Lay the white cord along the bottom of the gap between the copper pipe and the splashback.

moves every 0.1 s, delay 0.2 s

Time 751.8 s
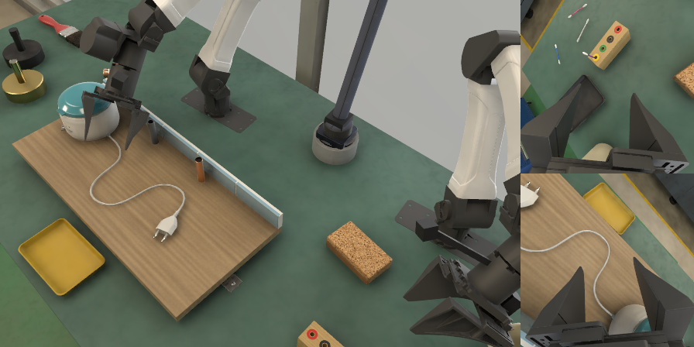C549 R425665411470571437415450484075 L556665325443576470514545588075

hold
R502499497502495502500
R504497493504488506497
R508494488508478511500
R512490482511469516500
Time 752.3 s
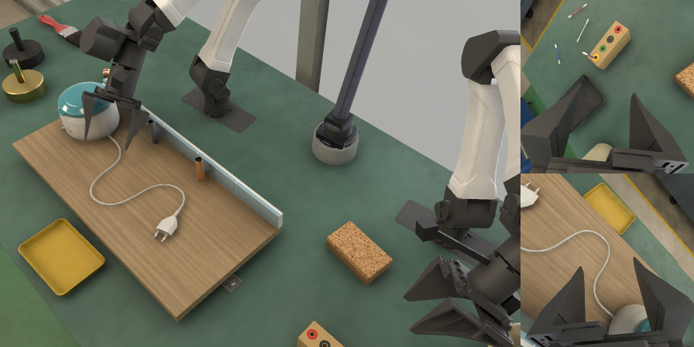C549 R425665411470571437415450484075 L556665325443576470514545588075

R517487479513462520500
R520489480514459522497
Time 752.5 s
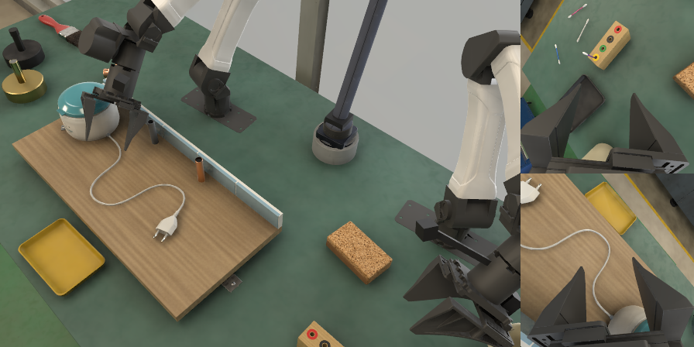C549 R426666411472572437417449479072 L556665325443576470514545588075

R523495483516457522500
R523500486518457522500
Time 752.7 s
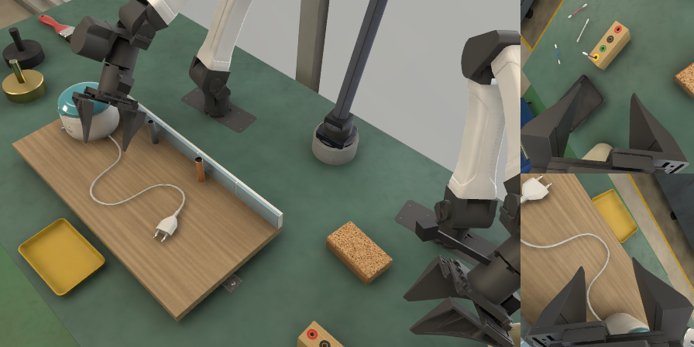C549 R427663407475573436426443464072 L556665325443576470514545588075

R523503487519457522500
R522504488520457523500
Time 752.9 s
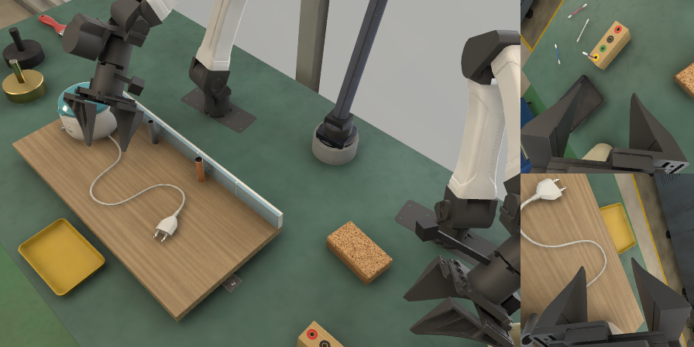C549 R430660402481574435445437445069 L556665325443576470514545588075

R522505489520457523500
R522507489520457524497
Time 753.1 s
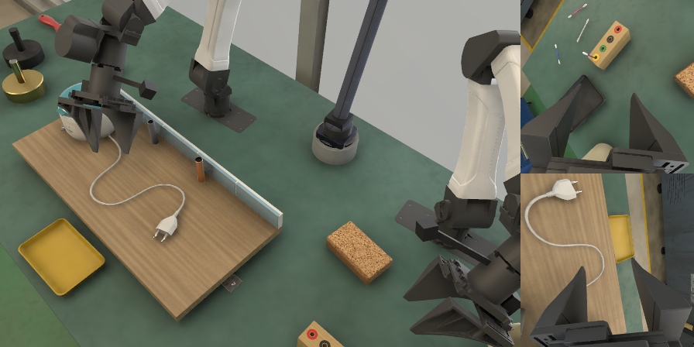C549 R432659400485576436458437435069 L556665325443576470514545588075

R523509490520457524500
R523511490520458524500
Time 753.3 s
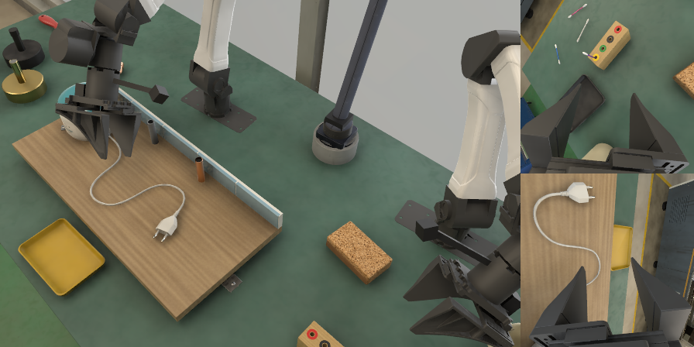C549 R436659396489579440484439422069 L556665325443576470514545588075

R523512490520458524500
R523514490520458524497
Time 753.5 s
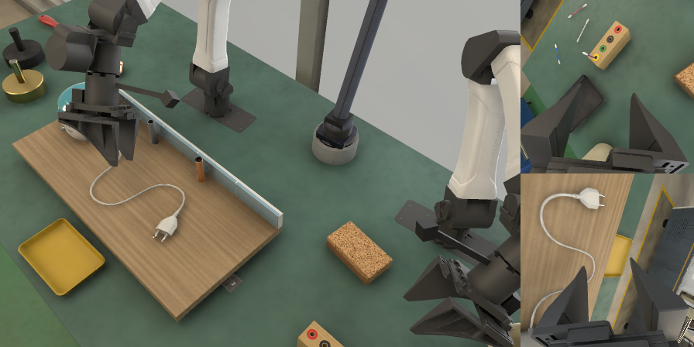C549 R440659393492582444507444417066 L556665325443576470514545588075

R522515489519458525500
R523515487519458525500
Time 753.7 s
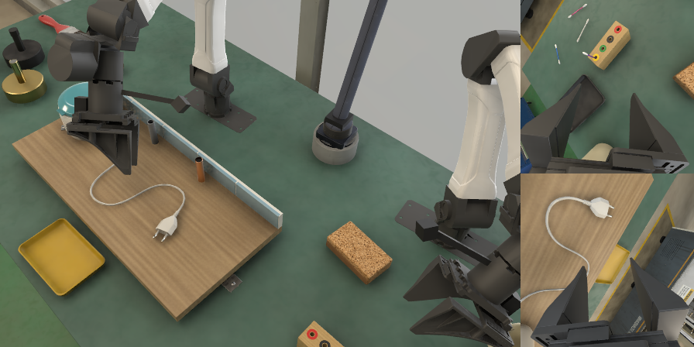C549 R443660390494585447523450417066 L556665325443576470514545588075

R523516486519459525500
R522517484519460525497
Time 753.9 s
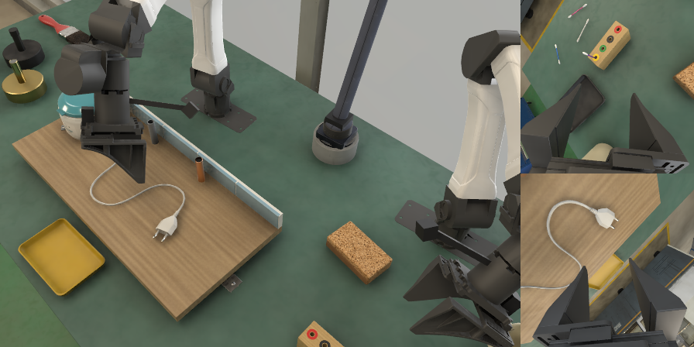C549 R447661387494587452544459420063 L556665325443576470514545588075

R520517485517463523500
R516517488516467521500
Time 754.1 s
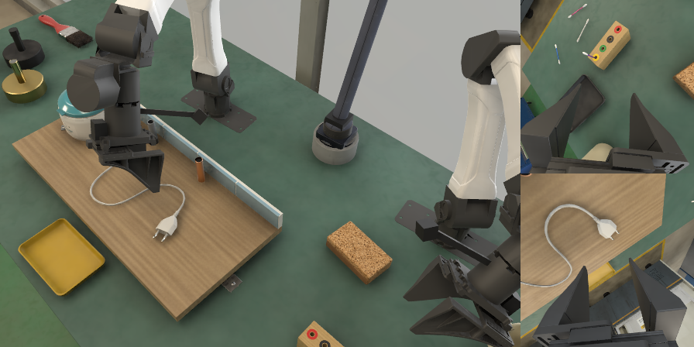C549 R451663384494590457563470428063 L556665325443576470514545588075

R510514493513475517500
R503509498510483512500
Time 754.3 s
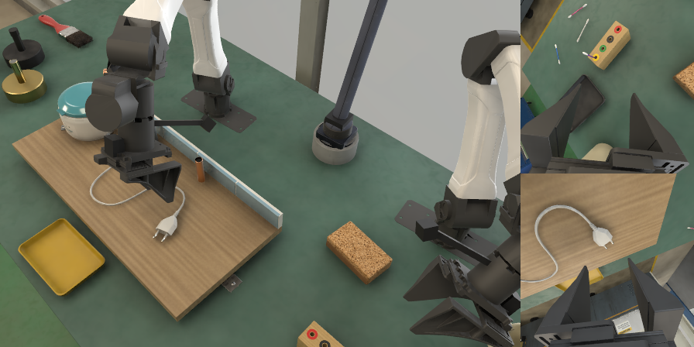C549 R457665379492592462581484443060 L556665325443576470514545588075

hold
hold
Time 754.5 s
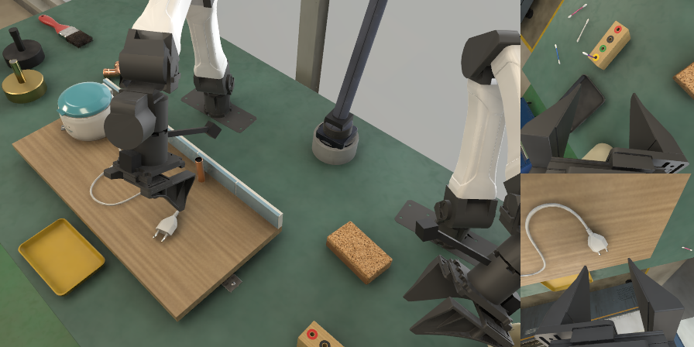C549 R459667377490593465587491451060 L556665325443576470514545588075

R495503502504497504497
R492513495504494505497
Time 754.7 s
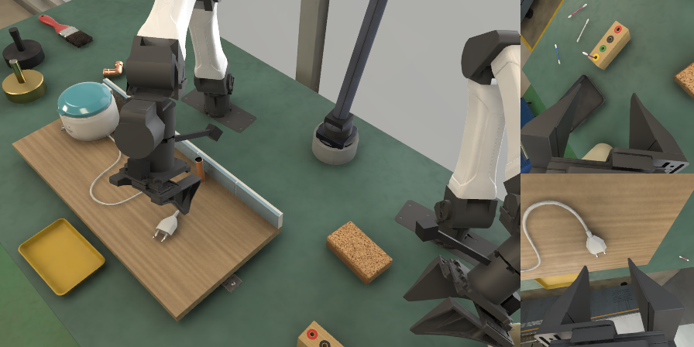C549 R459668377489594467590495456060 L556665325443576470514545588075

R488524488505491506500
R485534483505490506500
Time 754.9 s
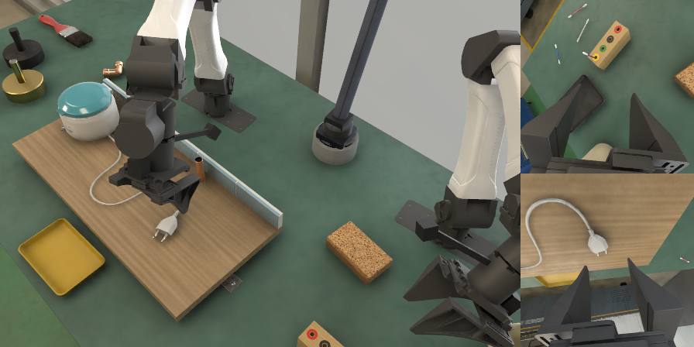C549 R459668377488594467590497457057 L556665325443576470514545588075

R484538479503490506500
R486535479
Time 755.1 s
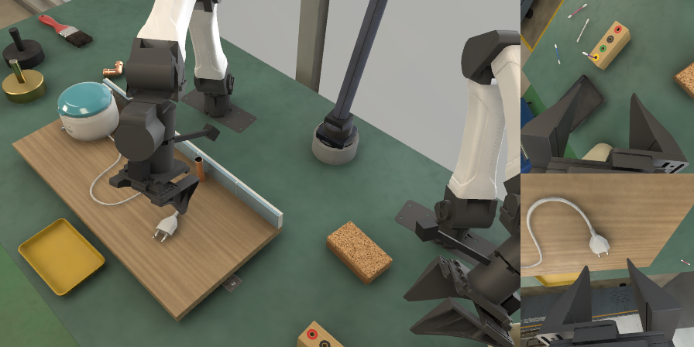C549 R458669378487594469591499459057 L556665325443576470514545588075

R488530481497494505497
R490527487
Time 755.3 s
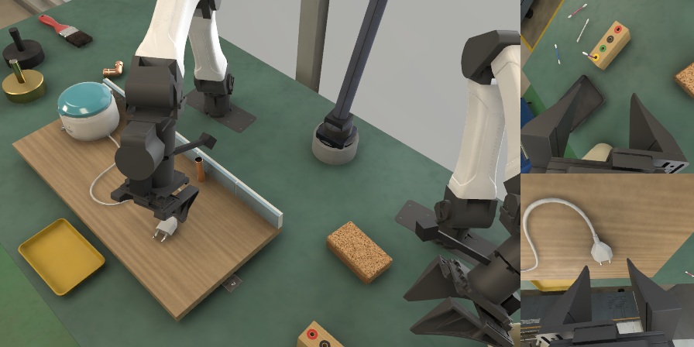C549 R457675377487596473593502463057 L556665325443576470514545588075

R491529493
R492529496
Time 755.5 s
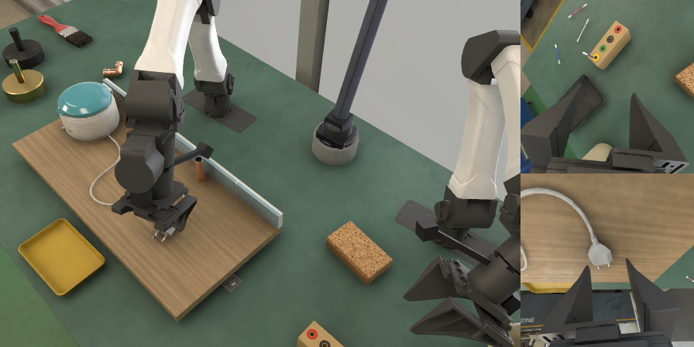C549 R456678374487595472594503466054 L556665325443576470514545588075

R493527496
R493523496
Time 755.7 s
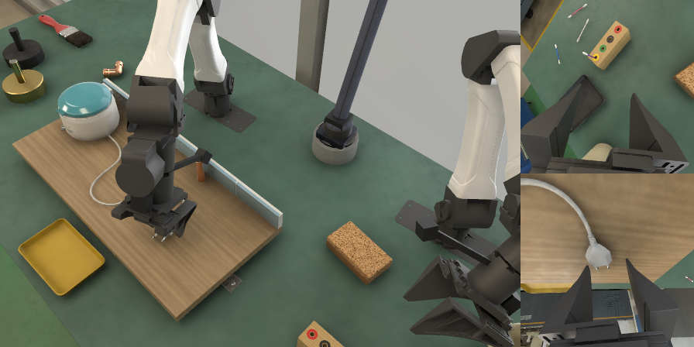C549 R455682373487594470595503468054 L556665325443576470514545588075

R494523496500500502460
R494523497500500502460
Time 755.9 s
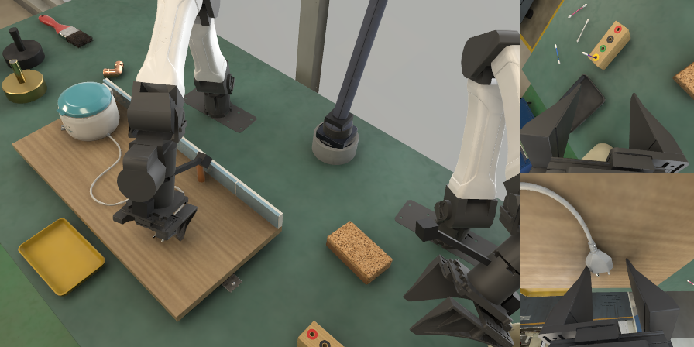C549 R455683373487594470595503468054 L556665325443576470514545588075

R494523497500500502460
R496523498500500501465
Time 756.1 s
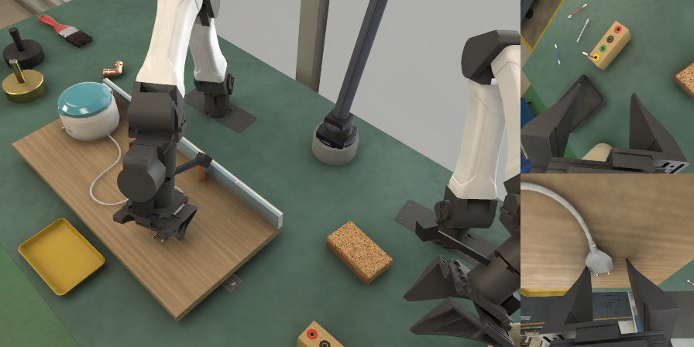C549 R455683373487594470595503468054 L556665325443576470514545588075

R496523498
hold
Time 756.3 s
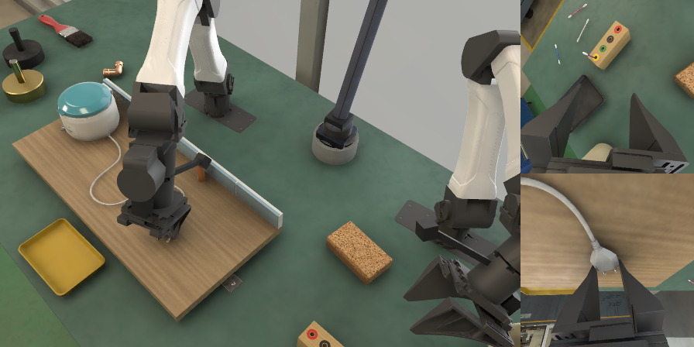C549 R455683373486594469595504468034 L556665325443576470514545588075

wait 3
R498507500501498500500
R501490501501496500500
R505470501500493500500
R509449500500489499500
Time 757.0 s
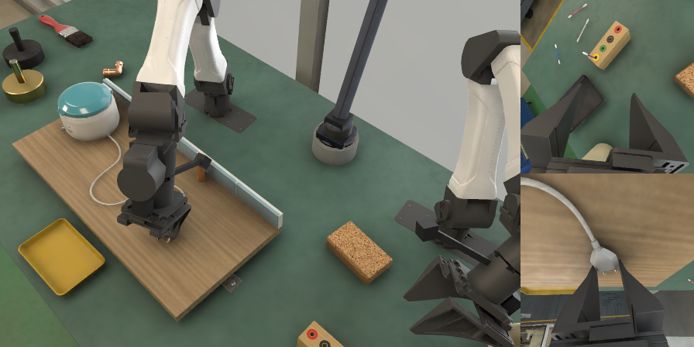C549 R455683373486594469595504468034 L556665325443576470514545588075

R513429497498486499500
R517416494495483499500
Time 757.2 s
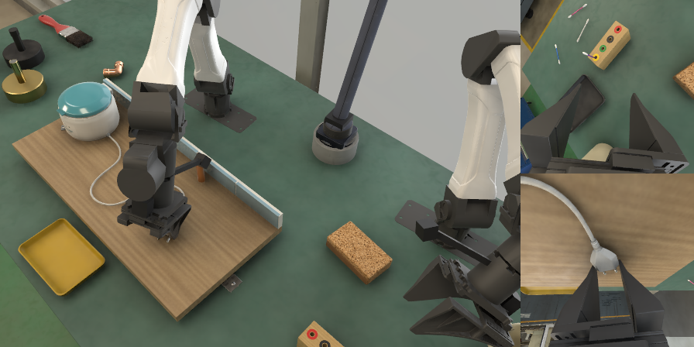C549 R455683373486594470595504469034 L556665325443576470514545588075

R525413496495479500500
R532415500495476501500
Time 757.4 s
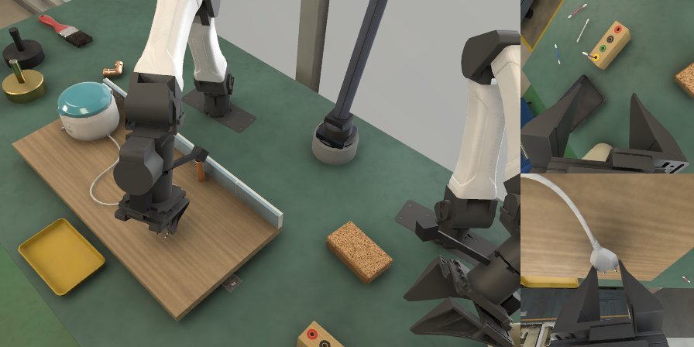C549 R455673370487594467597504474034 L556665325443576470514545588075

R539417506495474502500
R544421513495474502500
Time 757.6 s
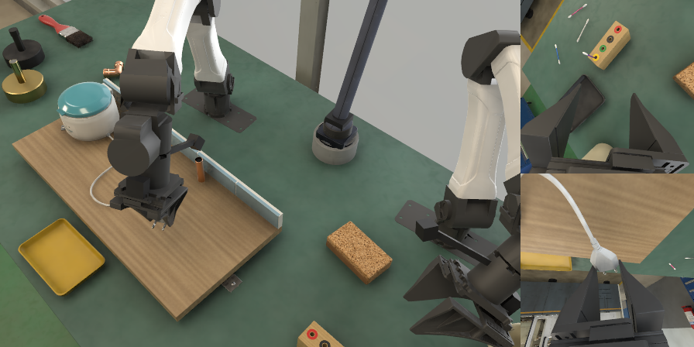C549 R457664367488592463598504479034 L556665325443576470514545588075

R551430523496474502500
R557439534497474501500
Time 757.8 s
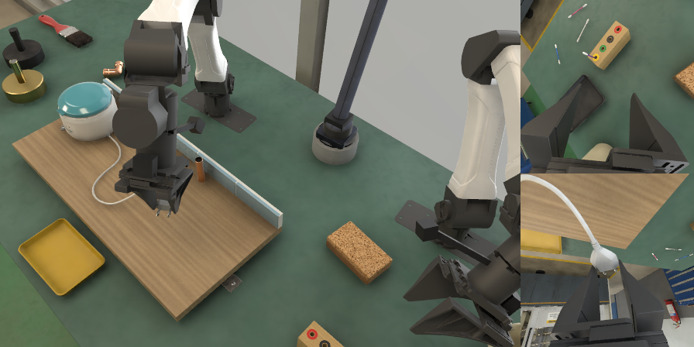C549 R462649365492589456600505492034 L556665325443576470514545588075

R563451546497475501500
R567460557497475501500
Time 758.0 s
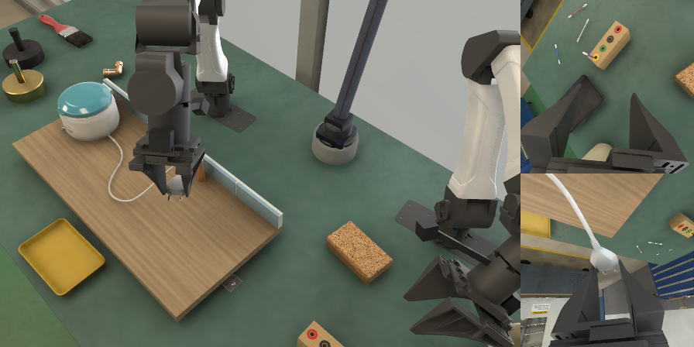C549 R467641365495588452600506501034 L556665325443576470514545588075

R566471563500477501500
R561488566505479501500
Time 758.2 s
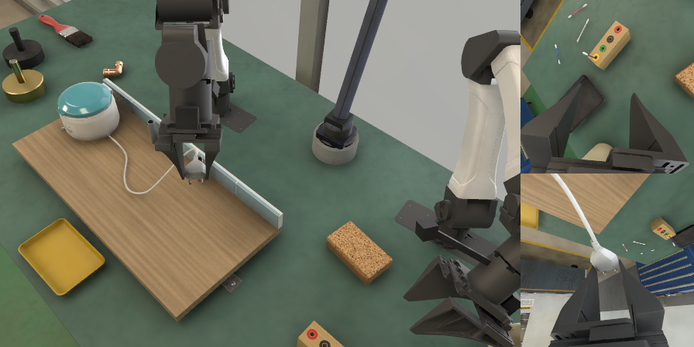C549 R478634369501587450599508515034 L556665325443576470514545588075

R554512563512482502500
R548535556518486504500
